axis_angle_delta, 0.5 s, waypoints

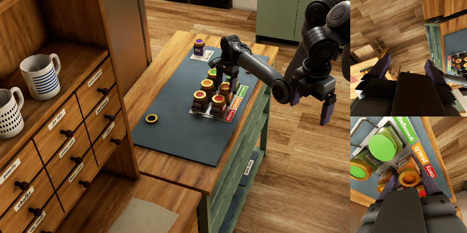R 72 -690 105, 14 1 -99, -10 100 0, 68. L 316 -53 528, 0 0 -100, 0 -100 0, 94. Base. Camera 1071 486 1333, -39 -63 -67, -81 58 -8

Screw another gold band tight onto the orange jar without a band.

right position: 0.1 0.0 -0.1; rotation: -0.08 0.15 0.99 51.7
left position: 0.0 0.0 0.0
base: 0.0 0.0 0.0
